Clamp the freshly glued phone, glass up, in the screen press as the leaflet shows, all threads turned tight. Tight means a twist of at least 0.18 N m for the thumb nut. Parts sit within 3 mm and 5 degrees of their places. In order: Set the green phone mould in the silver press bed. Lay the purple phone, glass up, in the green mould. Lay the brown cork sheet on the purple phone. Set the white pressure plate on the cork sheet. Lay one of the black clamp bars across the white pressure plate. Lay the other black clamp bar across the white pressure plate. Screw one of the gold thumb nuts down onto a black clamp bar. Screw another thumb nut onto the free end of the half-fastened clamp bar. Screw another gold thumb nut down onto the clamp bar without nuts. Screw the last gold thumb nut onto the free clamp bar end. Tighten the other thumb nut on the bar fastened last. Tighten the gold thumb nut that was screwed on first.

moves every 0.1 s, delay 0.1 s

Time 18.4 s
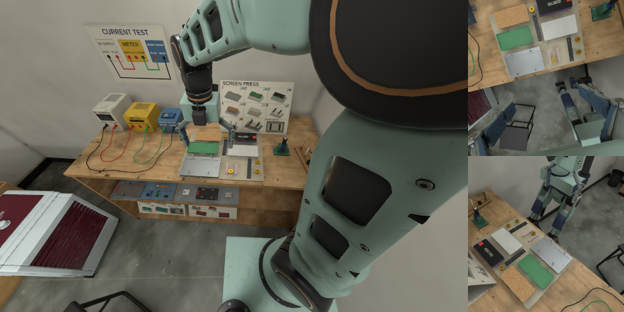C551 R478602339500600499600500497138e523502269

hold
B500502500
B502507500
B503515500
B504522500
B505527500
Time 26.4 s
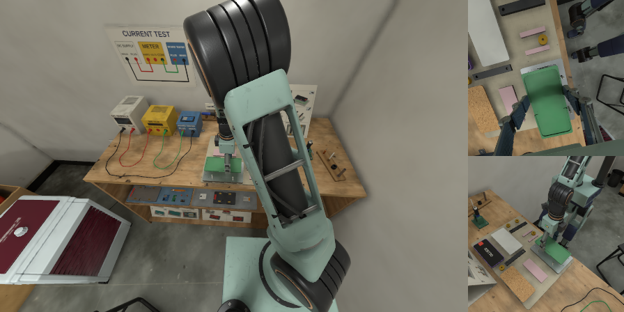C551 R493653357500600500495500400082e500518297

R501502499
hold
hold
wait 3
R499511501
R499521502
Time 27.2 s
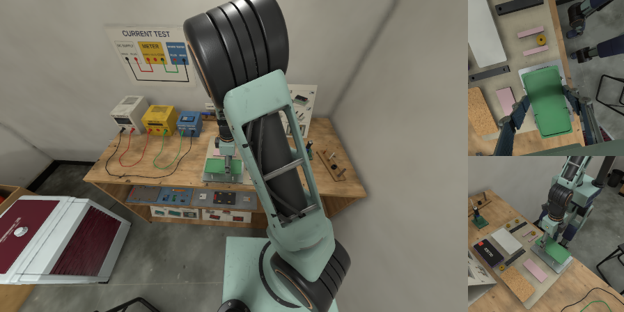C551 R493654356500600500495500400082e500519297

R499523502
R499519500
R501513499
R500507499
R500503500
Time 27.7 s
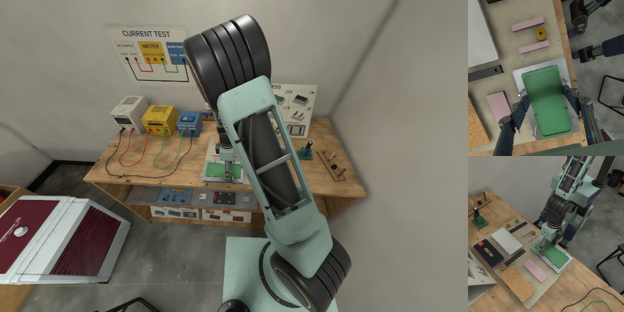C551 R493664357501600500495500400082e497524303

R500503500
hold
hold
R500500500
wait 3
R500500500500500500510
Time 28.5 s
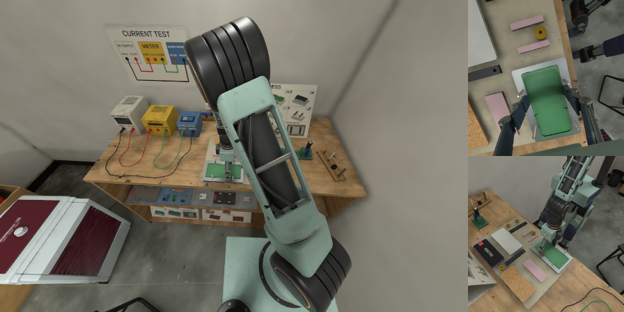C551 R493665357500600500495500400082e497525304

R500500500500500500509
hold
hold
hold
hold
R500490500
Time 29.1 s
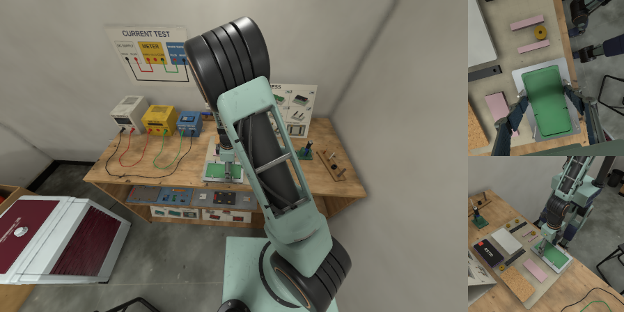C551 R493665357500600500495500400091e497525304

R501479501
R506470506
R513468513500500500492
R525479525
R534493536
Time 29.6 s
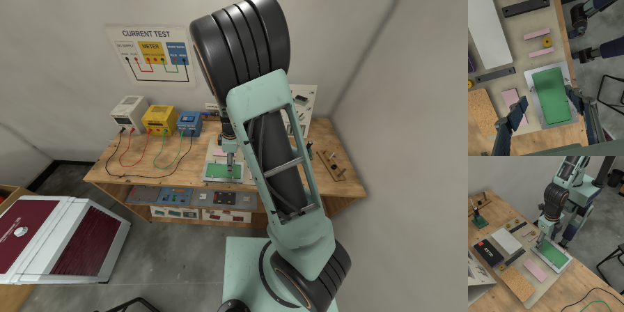C551 R497652361500600500495500400088e501519299

R538500541
R538500541
R540500541
R539500541
R538500540
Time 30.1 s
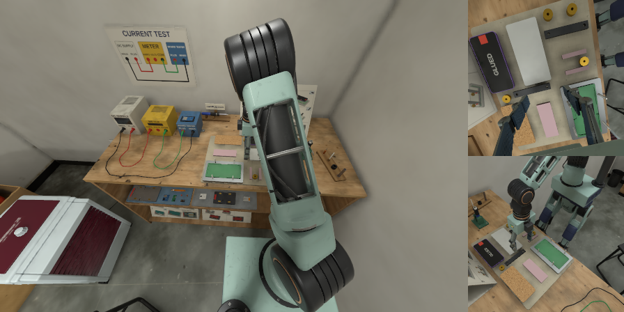C551 R517652383500600499495499400083e509527313

R538500541
R538502541
R537505540
R533511535
R525516527
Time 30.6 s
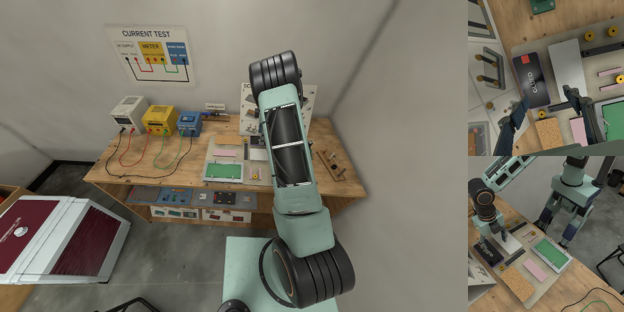C551 R538653405500600499495499400083e520540328

R515517517
R507515508
R502509503
hold
hold
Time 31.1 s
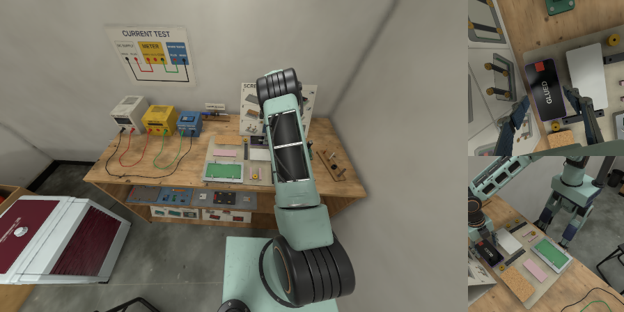C551 R544661412500600500495500400083e525551335

hold
hold
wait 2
R499507499
R498514498
R499515499
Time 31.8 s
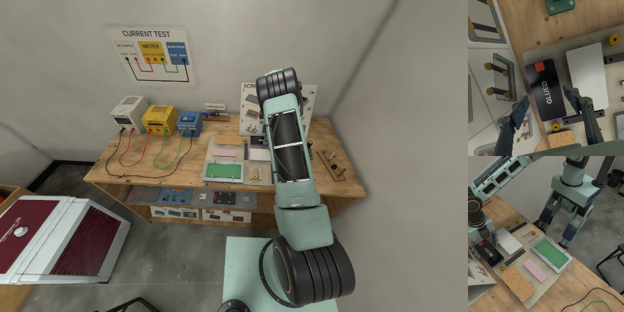C551 R543661412500600500495500400083e525551335

R500509500
R500505500
hold
hold
R500499500500500500481
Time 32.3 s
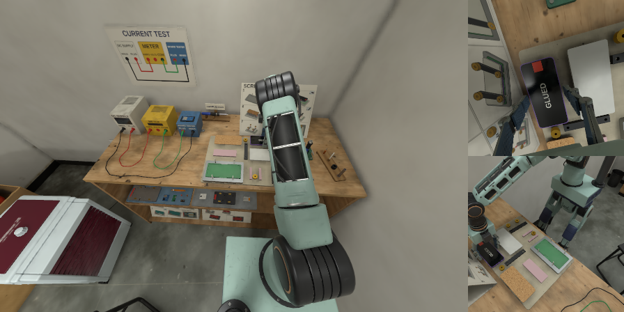C551 R543666411500600500495500400083e525553336

hold
hold
hold
hold
hold
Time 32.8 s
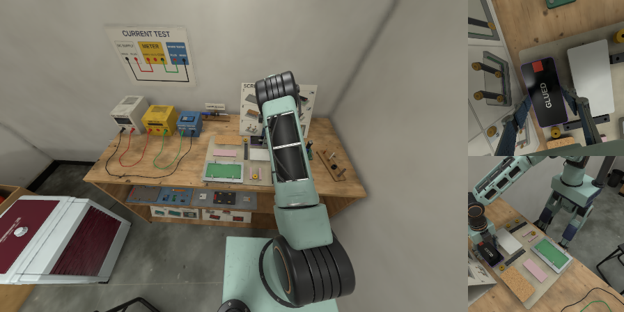C551 R543666411500600500495500400074e525553336

hold
hold
R500490500
R497479497
R488470489
R478470479
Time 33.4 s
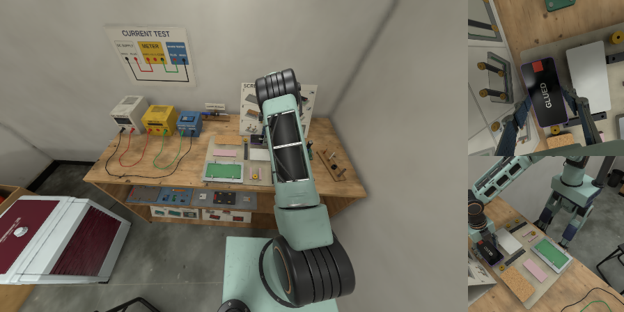C551 R542662411500600500495500400074e525550335

R468476471
R463484466
R461491463
R460495462
R460498463
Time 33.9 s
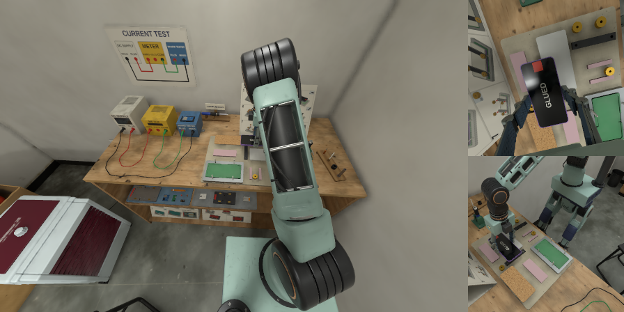C551 R526651395500600501495501400074e514533321

R459499463
R459499462
R461499463
R461500463
R461500464
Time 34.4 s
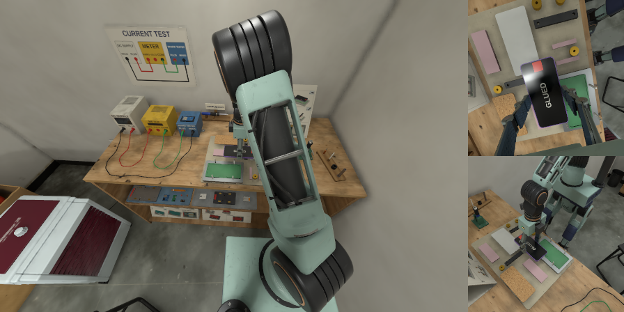C551 R506650376500600501495501400074e505523307

R465501467
R470503471
R481507482
R489510490
R495506497
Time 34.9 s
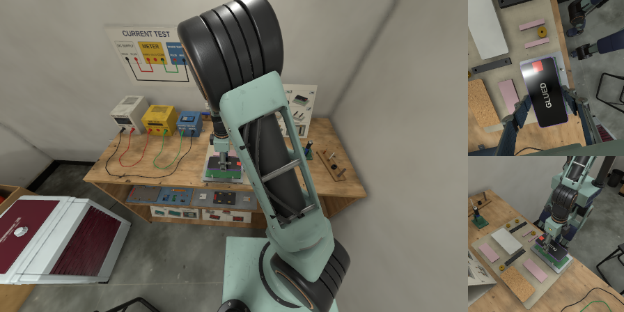C551 R487652358501600501495501400074e498519297

R499502499
hold
hold
hold
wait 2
R499509500
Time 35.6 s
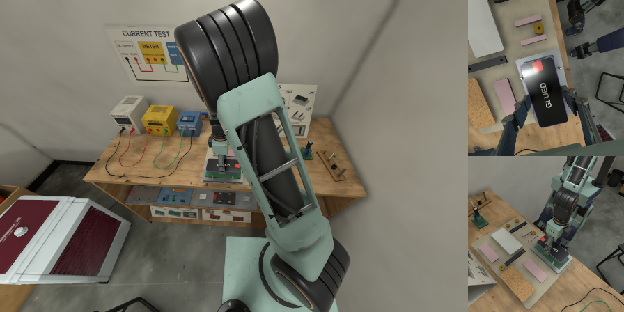C551 R486654357500600500495500400074e498520297

R499519500
R500521500
R500516499
R500510499
R500506500
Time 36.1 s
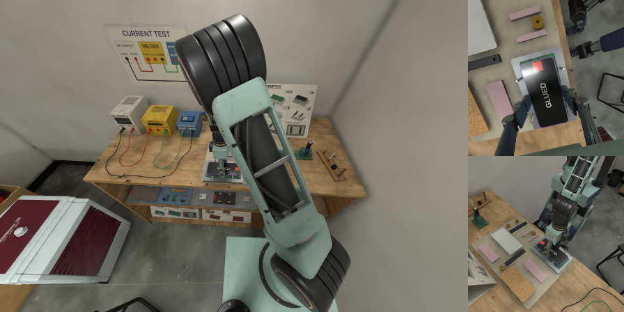C551 R486662357500600500495500400074e495524301

R500503501
R500502500
R500502500
hold
hold
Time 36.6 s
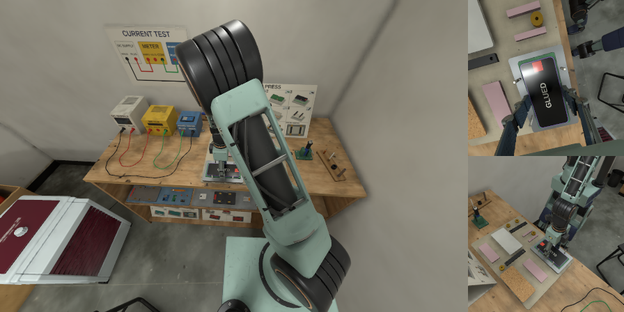C551 R486664357500600500495500400074e495525303

R500500500
hold
hold
hold
R500500500500500500510
R500500500500500500509
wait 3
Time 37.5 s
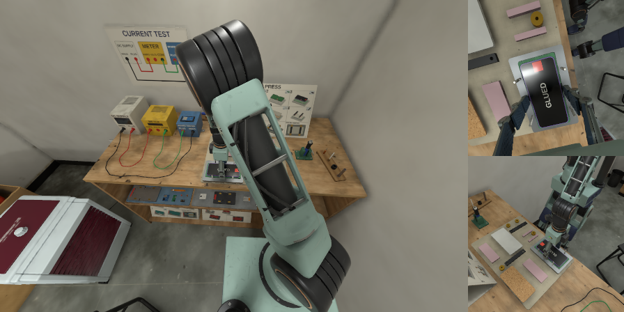C551 R486664357500600500495500400083e495525303

hold
R500491502
R501483506
R502484522500501500497
R503491539
R504496550
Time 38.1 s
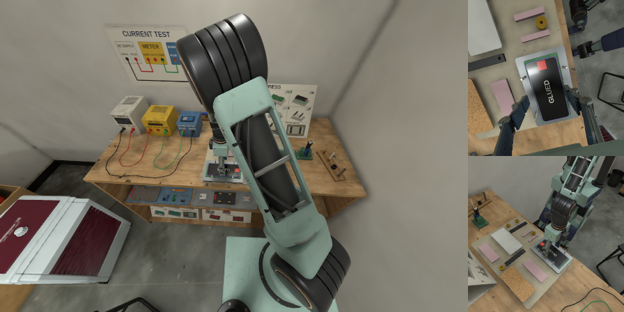C551 R486659362500600500495500400083e496524302

R505499552
R505500554
R504500554
R504500553
R504500552
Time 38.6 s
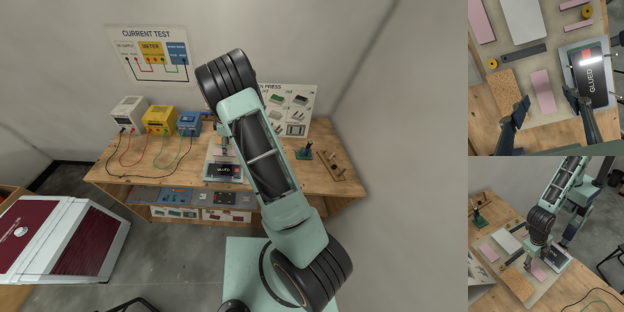C551 R488658390500600499494499400080e497538318

R503503547
R503506540
R502509527
R500510515
R499507505
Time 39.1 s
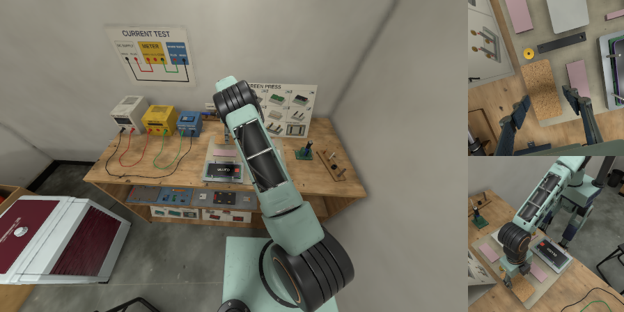C551 R490660412500600499494499400080e501558332

R500502501
hold
hold
hold
hold
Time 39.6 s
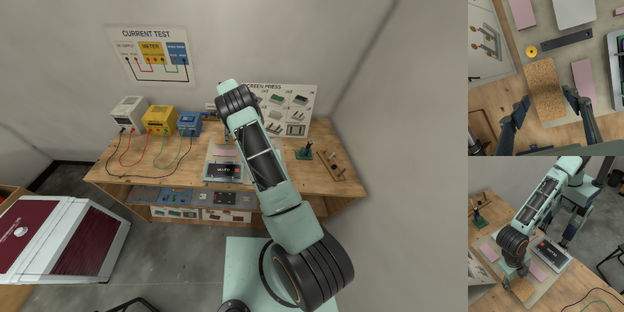C551 R490662414500600500494500400080e501559333

hold
R500506500
R500513500
R500513500
R500508500
hold
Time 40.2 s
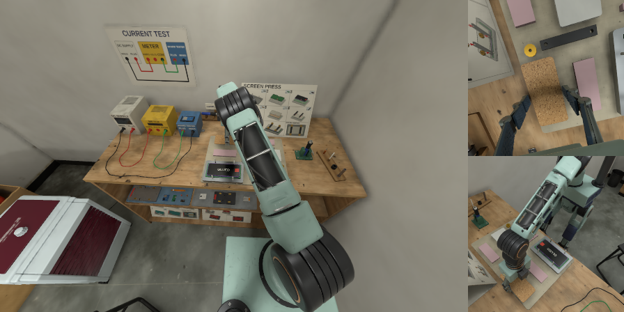C551 R490666414500600500494500400080e501561333

R500501500
R500500500500499500484
hold
hold
hold
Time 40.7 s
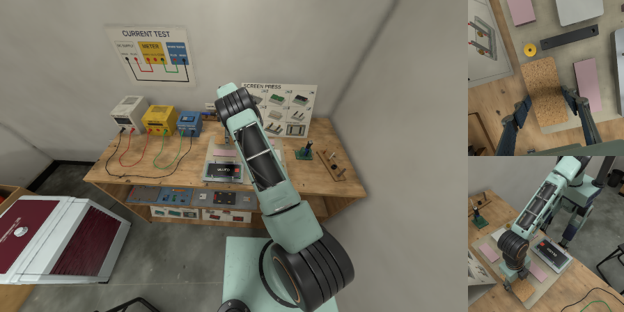C551 R490667414500600500495500400074e501562334

hold
hold
hold
hold
R500491500
R500482497
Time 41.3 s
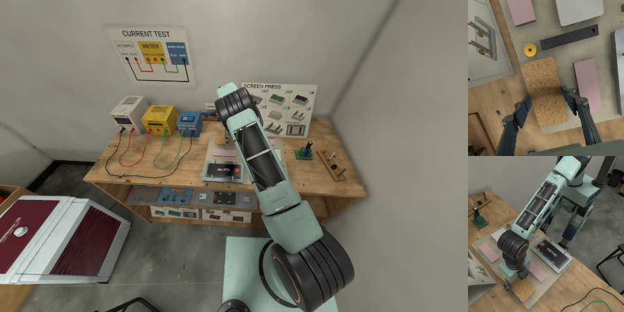C551 R490667413500600500495500400074e501562333

R499473487
R498471476
R497475465
R497483458
R497490454
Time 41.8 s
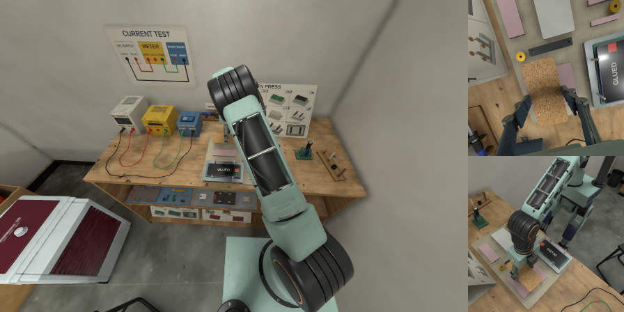C551 R489654402500600501495501400074e499546325

R496494453
R496497453
R496499452
R497500452
R497500453
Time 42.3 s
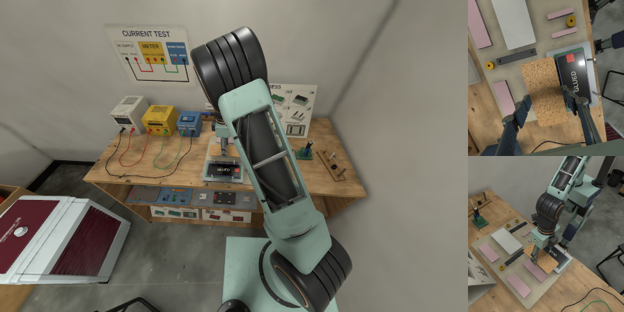C551 R488651376500600501495501400074e498528308

R497502458
R497505465
R498508477
R499509487
R500506495
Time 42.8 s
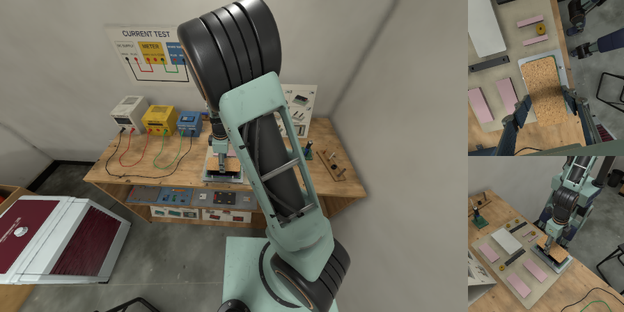C551 R487653358500600500495500400074e498520297

hold
hold
hold
R499509500
R499517500
R499519501
